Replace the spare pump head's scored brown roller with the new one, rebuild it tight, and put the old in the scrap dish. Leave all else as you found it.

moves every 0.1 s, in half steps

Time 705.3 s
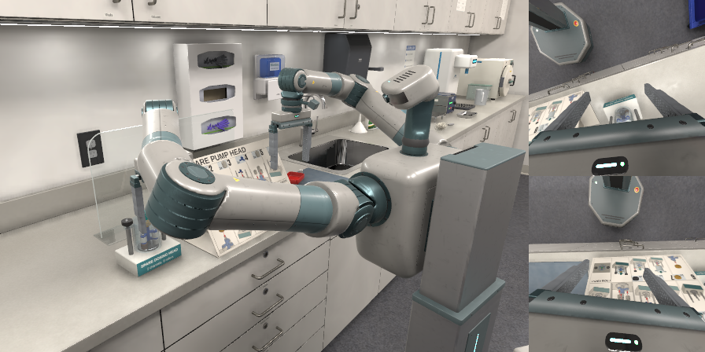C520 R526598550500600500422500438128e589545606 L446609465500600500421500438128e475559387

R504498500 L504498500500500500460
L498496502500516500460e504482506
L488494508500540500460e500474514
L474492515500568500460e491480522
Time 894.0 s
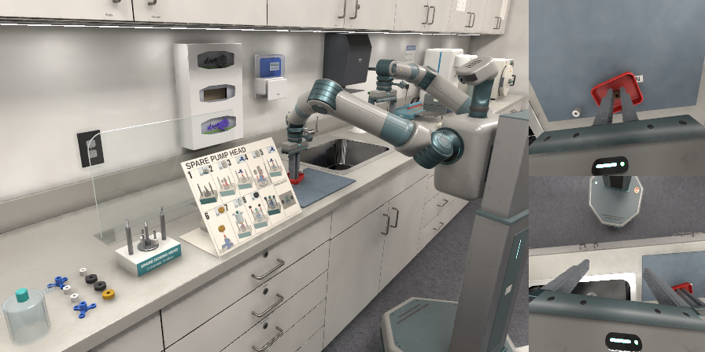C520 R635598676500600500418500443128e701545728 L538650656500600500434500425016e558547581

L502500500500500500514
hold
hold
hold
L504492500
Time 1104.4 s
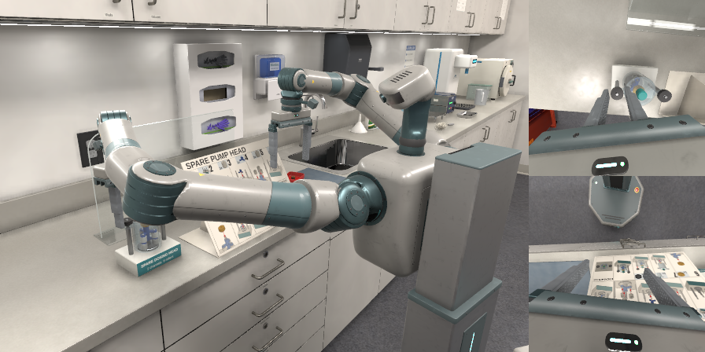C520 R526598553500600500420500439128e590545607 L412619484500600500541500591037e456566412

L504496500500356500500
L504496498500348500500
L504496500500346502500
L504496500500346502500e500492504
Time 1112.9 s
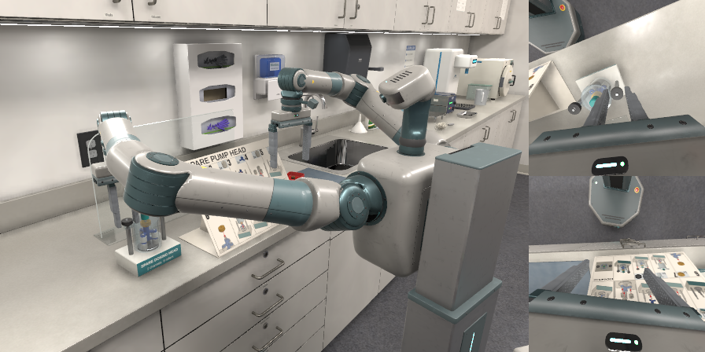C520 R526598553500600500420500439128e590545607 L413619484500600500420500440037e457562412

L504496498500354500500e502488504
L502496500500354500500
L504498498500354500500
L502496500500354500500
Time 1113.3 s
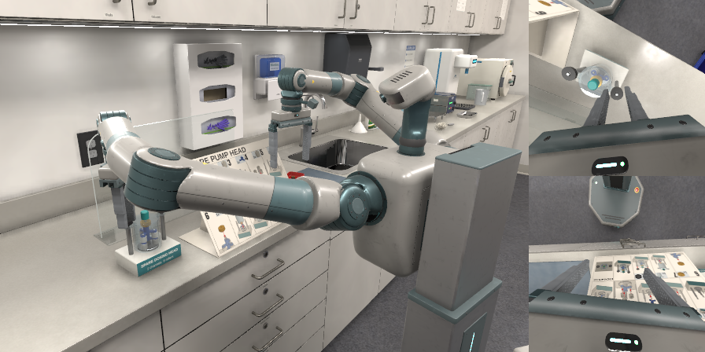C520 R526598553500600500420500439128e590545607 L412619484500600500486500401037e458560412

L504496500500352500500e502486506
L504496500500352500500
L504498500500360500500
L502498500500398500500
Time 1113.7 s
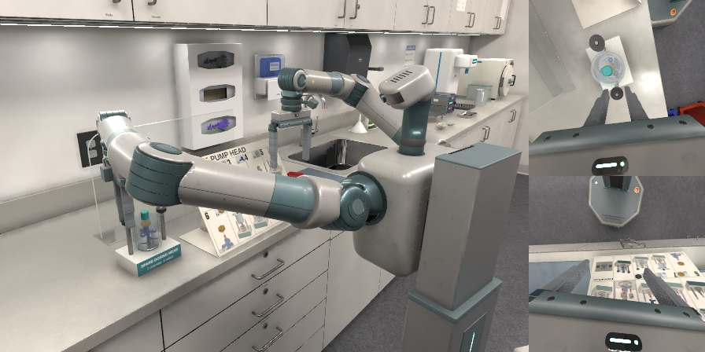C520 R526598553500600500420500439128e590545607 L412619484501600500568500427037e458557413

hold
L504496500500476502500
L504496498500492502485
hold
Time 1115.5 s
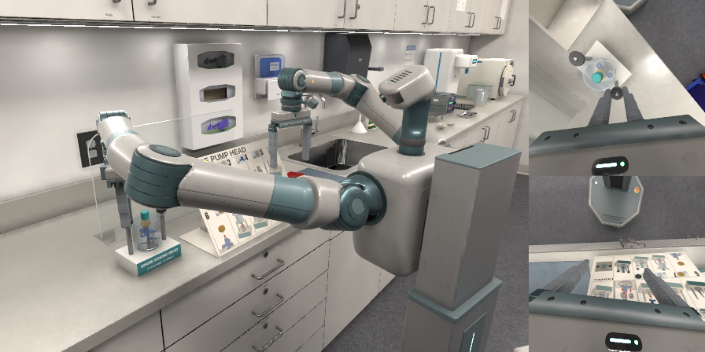C520 R526598553500600500420500439128e590545607 L412619484500600500509500400027e458559412

L504498500500646500500
L504498500500646500500
L504498500500644500500
L504498500500644500500
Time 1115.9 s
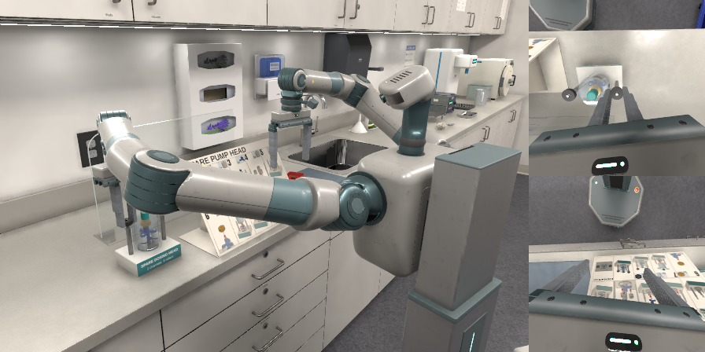C520 R526598553500600500420500439128e590545607 L412619484500600500436500424027e457561412

L504498498500644500500
L504498498500646500500e494514502
L504498498500646500500
L504498498500646500500
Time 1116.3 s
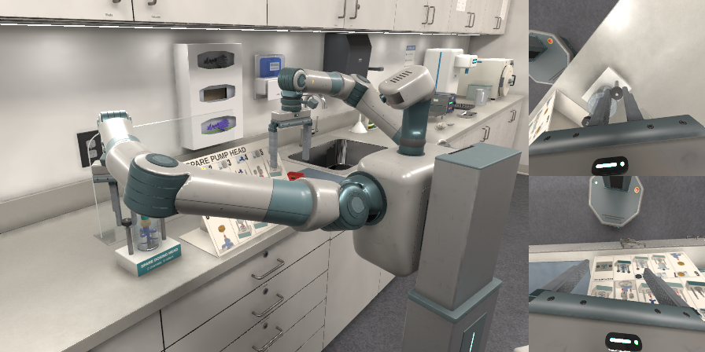C520 R526598553500600500420500439128e590545607 L412619484500600500402500482027e456563412

L504498500500642500500
L504498500500624500500
L504498500500604500500
L504498500500588500500
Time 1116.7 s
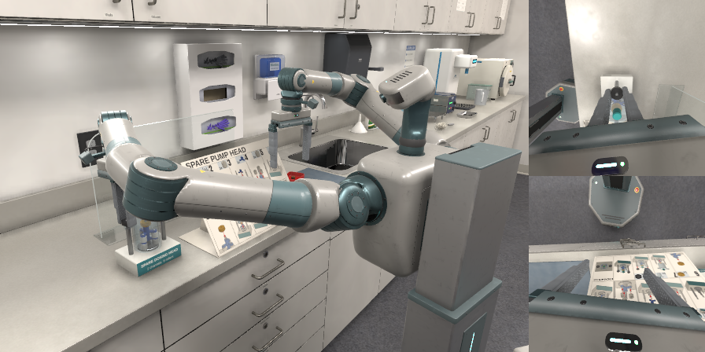C520 R526598553500600500420500439128e590545607 L412619484499600500418500558027e456564412

L502498498500582500500e494508506
L502498498500578500500
L502498498500578500500
L502498498500578500500
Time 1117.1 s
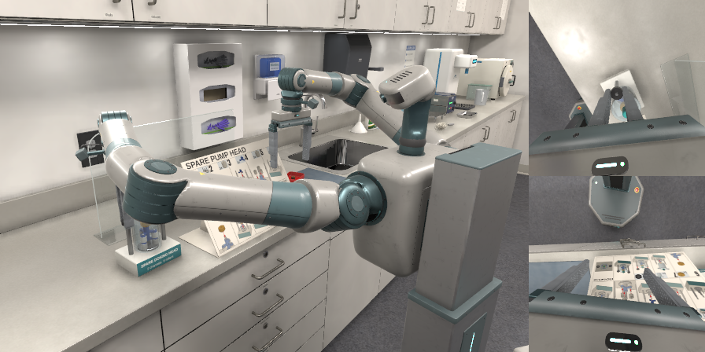C520 R526598553500600500420500439128e590545607 L412619484499600500450500587027e456566412

L502498500500574500500
L502498500500556500500
hold
hold
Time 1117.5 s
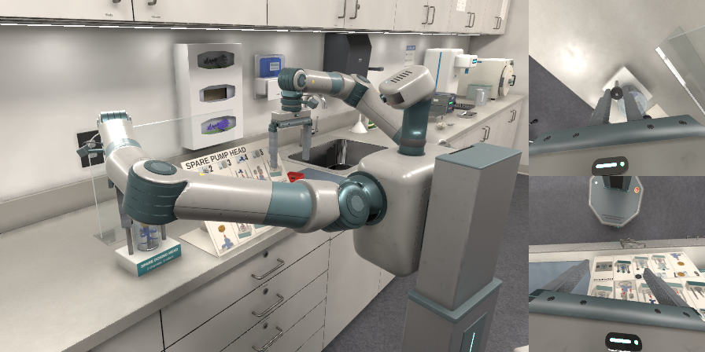C520 R526598553500600500420500439128e590545607 L413619484500600500478500598027e456566412

hold
hold
hold
L504498500500504500510
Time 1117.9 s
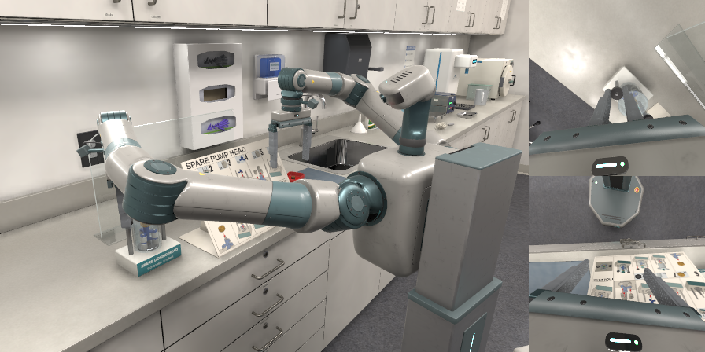C520 R526598553500600500420500439128e590545607 L412619484500600500481500598028e456566412

hold
hold
hold
L504484500
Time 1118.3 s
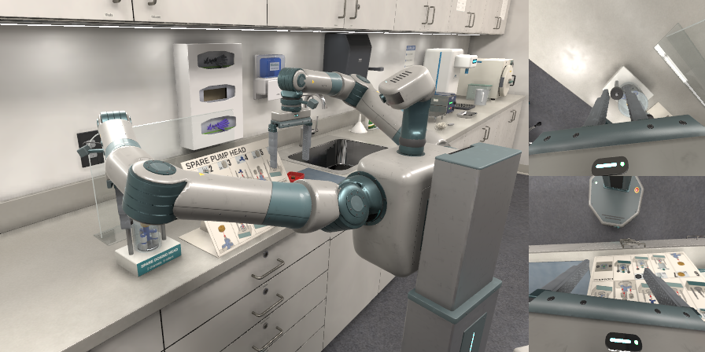C520 R526598553500600500420500439128e590545607 L412619484500600500483500599037e456566412

L504460502
L515440511
L529428531
L551438554e500454538
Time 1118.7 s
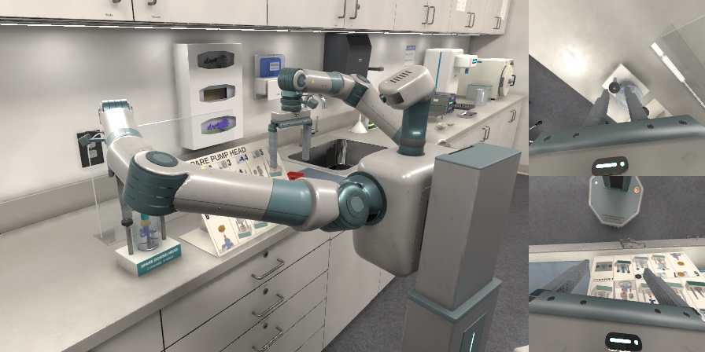C520 R526598553500600500420500439128e590545607 L414612486500600500483500599037e456562414

L570460577
L580482588
L580498588
L567510573
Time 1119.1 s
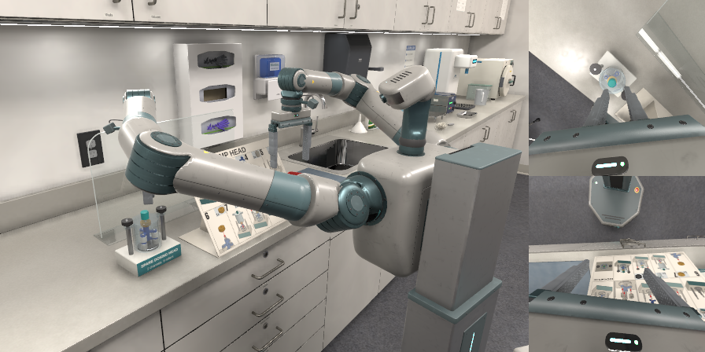C520 R526598553500600500420500439128e590545607 L424608498499600500483500599037e456555421

L548522550
L529526529
hold
L508508506
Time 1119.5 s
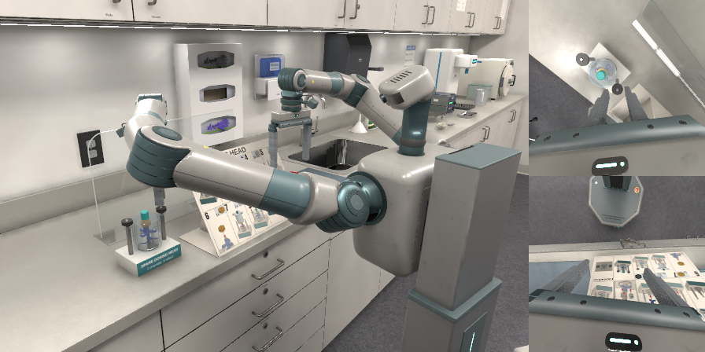C520 R526598553500600500420500439128e590545607 L430611505500600500483500599037e456553424

hold
hold
hold
hold
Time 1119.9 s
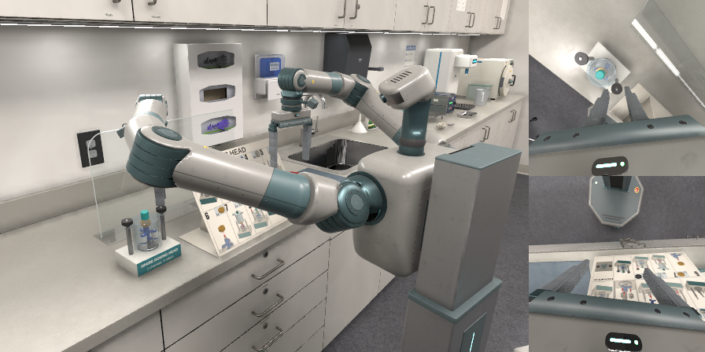C520 R526598553500600500420500439128e590545607 L431612505500600500483500599037e456553424

L500512498
L500526498
L500534498
L502532500
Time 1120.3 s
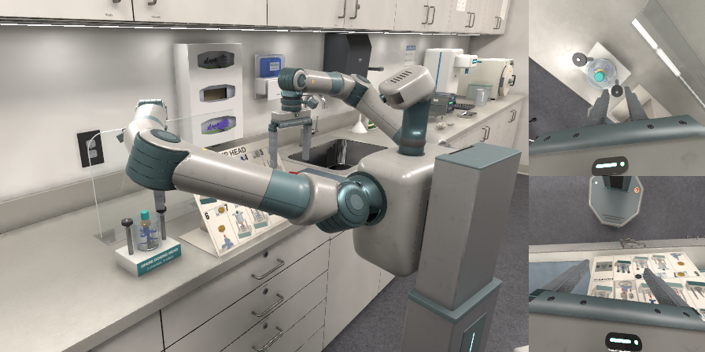C520 R526598553500600500420500439128e590545607 L430615505500600500483500599037e455554424

L502524500
L504516500500500500485
L504510500
hold
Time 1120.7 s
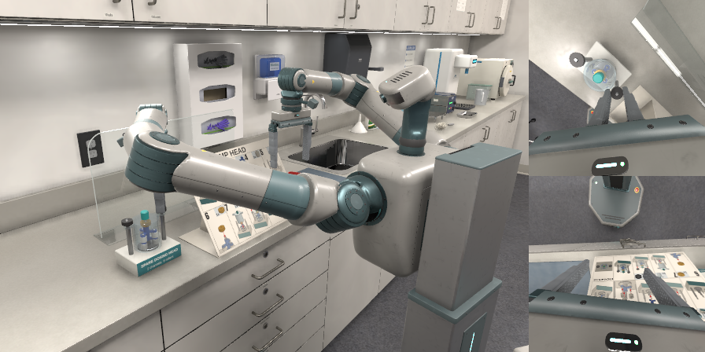C520 R526598553500600500420500439128e590545607 L430618505500600500483500599028e455555424

hold
hold
L504504500500500500490
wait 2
L504504500500514500500
L504504500500528500500
L504504500500540500500
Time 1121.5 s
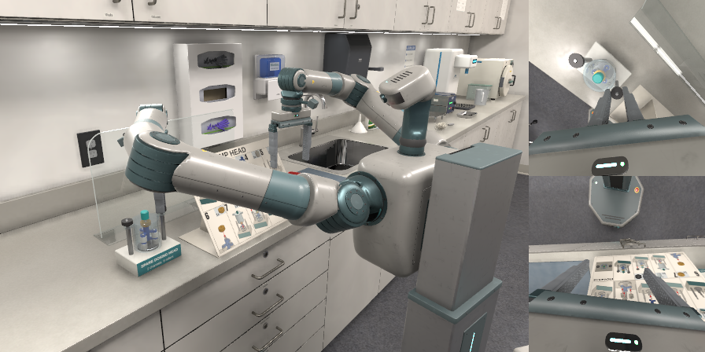C520 R526598553500600500420500439128e590545607 L430618505500600500487500599028e455555424

L502504498500544500500
L502504498500538500500
L502504500500528500500e494512504
L502504500500522500500
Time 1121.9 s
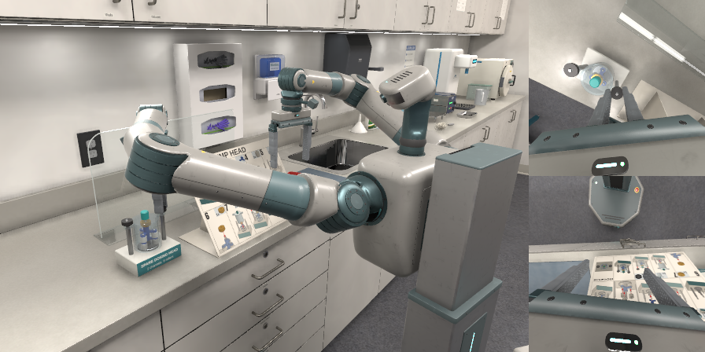C520 R526598553500600500420500439128e590545607 L430618505500600500508500600027e454556424

L502504500500518500500
L502502500500516500504
L504502500500514500500
hold
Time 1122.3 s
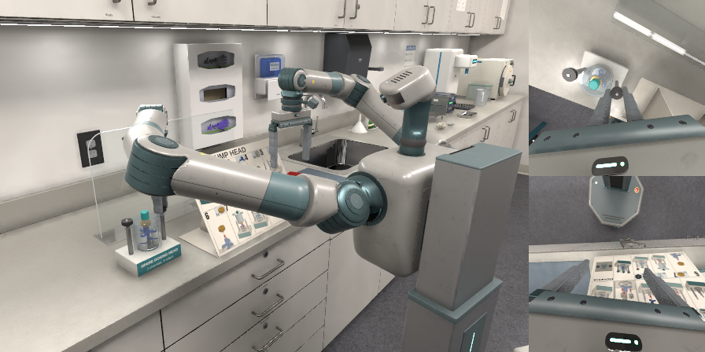C520 R526598553500600500420500439128e590545607 L430618505500600500517500599026e454557424

hold
L504502498500504500500
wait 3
L502502500500502500490
hold
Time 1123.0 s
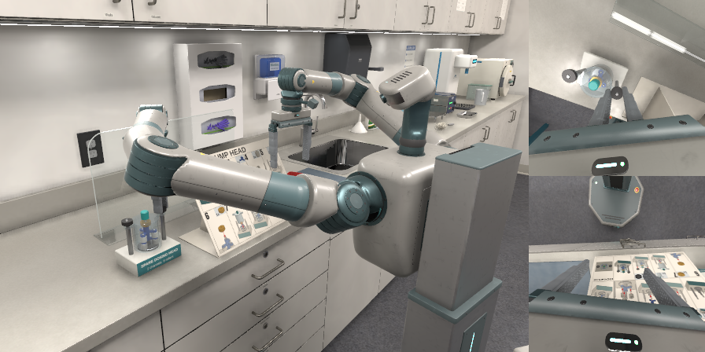C520 R526598553500600500420500439128e590545607 L430618505500600500519500598026e454557424

L502502500500510500500
L502502500500524500500
L504502500500540500500
L504502498500550500500
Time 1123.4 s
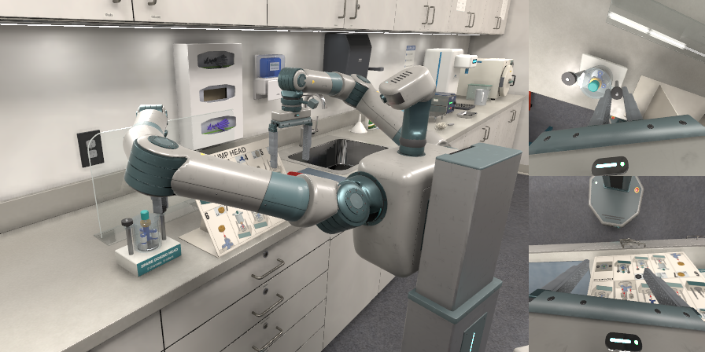C520 R526598553500600500420500439128e590545607 L430618505500600500527500596026e454557424

L504502498500546500500
hold
hold
hold
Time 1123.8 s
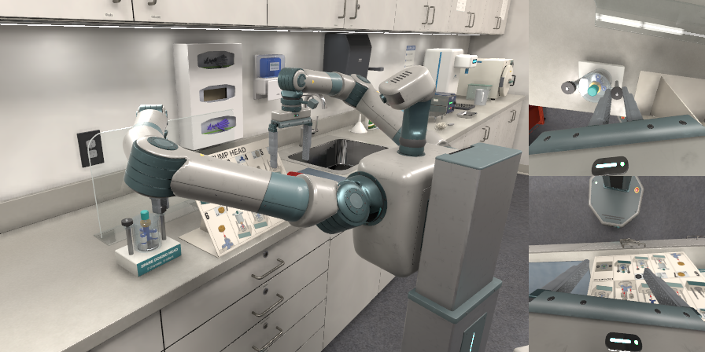C520 R526598553500600500420500439128e590545607 L430618505500600500543500590026e454558423

hold
hold
L502498500500500500500
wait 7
L502498500500500500511
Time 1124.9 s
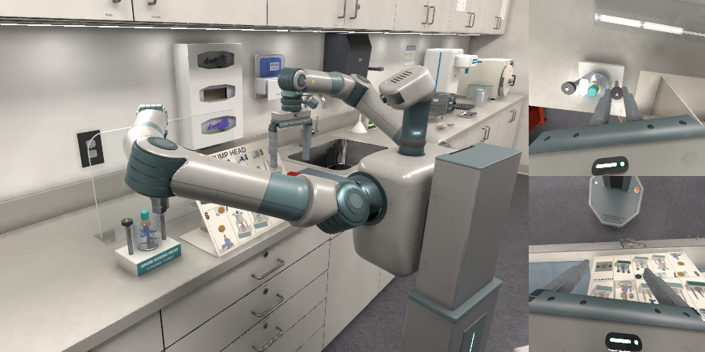C520 R526598553500600500420500439128e590545607 L430618505500600500543500590026e454558424

hold
hold
hold
L506490498500502500500
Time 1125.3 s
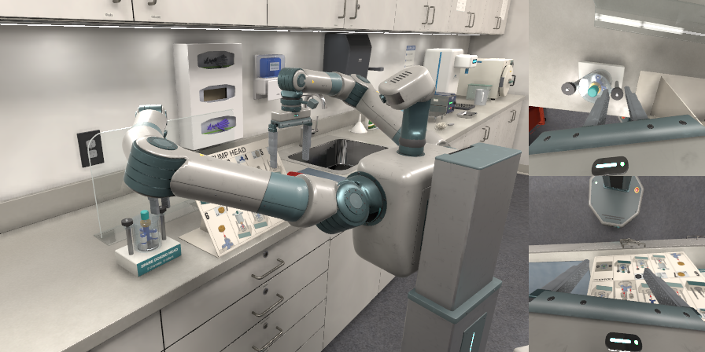C520 R526598553500600500420500439128e590545607 L430618505500600500543500590037e454558424

L506466498500506500500
L506440496500502500500
L507420488500488500500
L509418478498466500500
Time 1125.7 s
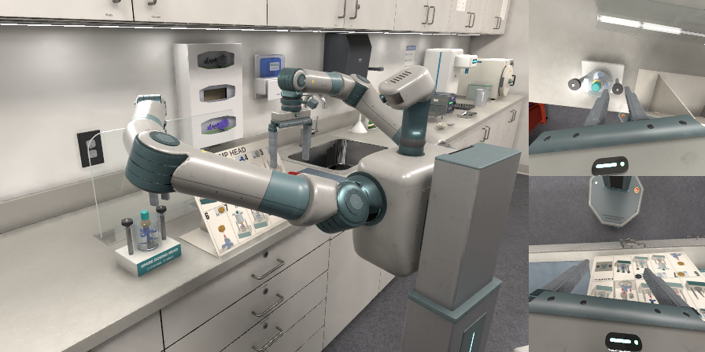C520 R526598553500600500420500439128e590545607 L430610504500600500542499591037e455555424

L513432469498434500500
L512450463498404500500
L514466459498384500500e513496473
L516474455500374500500
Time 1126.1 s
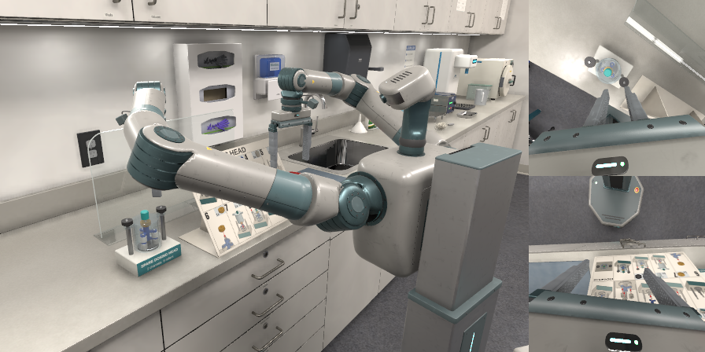C520 R526598553500600500420500439128e590545607 L432602499500600500494500600037e457552420

L516478453500370500500
L518480449498370500540
L518482449498370500540
L518482449498370500540
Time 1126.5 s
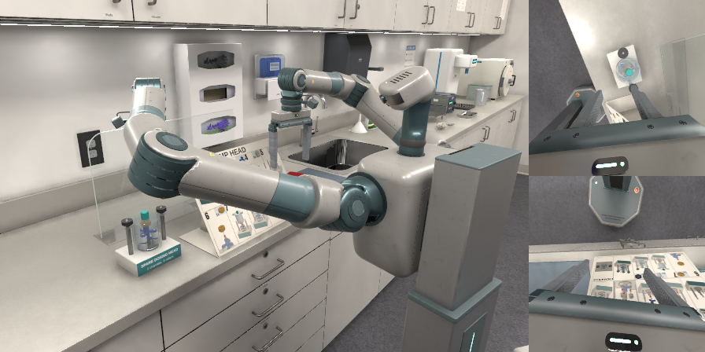C520 R526598553500600500420500439128e590546607 L434600491500600500430500572077e460553414

L518482449498370500523e512512463
L518482449498370500500e510516463
L518482449498370500500
L518482449498370500500
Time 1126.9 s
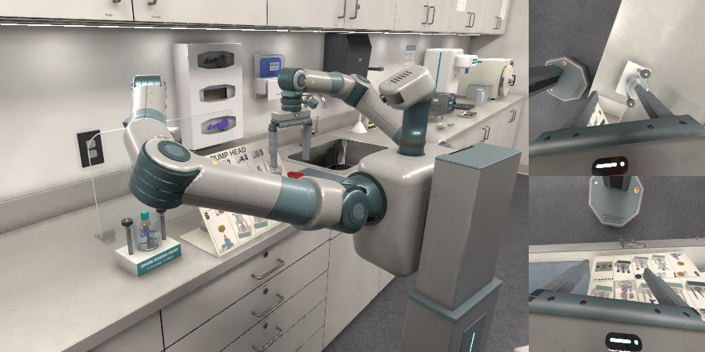C520 R526598553500600500420500439128e590545607 L436597483500600500400500509090e462555407

L518482449500370500500
L518482449500370500500
L518482451500376500500e528488465
L516484455498384498500e546454464
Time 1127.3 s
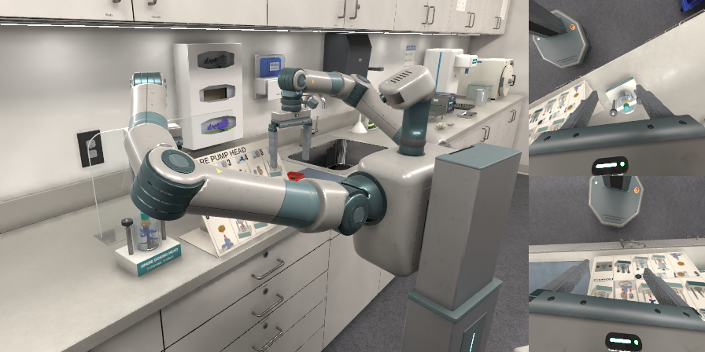C520 R526598553500600500420500439128e590545607 L438595475500600501417500444090e465558401

L514484461498404498500e559428467
L513486469500424500500e559424475
L509490480500452500500e543446484
hold
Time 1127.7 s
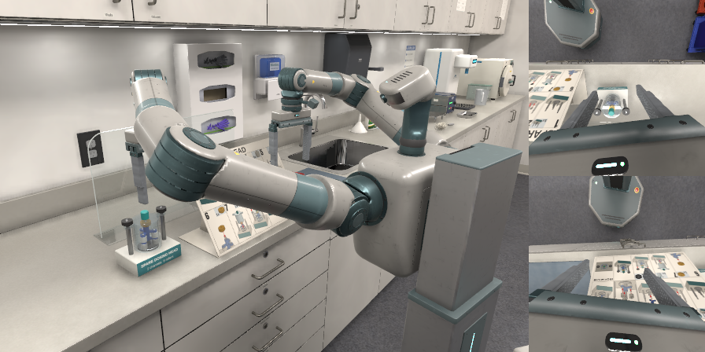C520 R527598553500600500420500439128e590546607 L440593471500600500446500416090e473547396

hold
hold
hold
hold
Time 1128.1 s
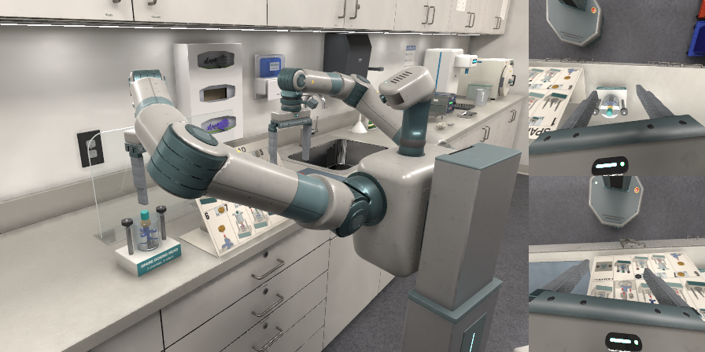C520 R526598553500600500420500439128e590546607 L440593471501600500448500415090e475546396

hold
hold
L504498500
hold
L506498500
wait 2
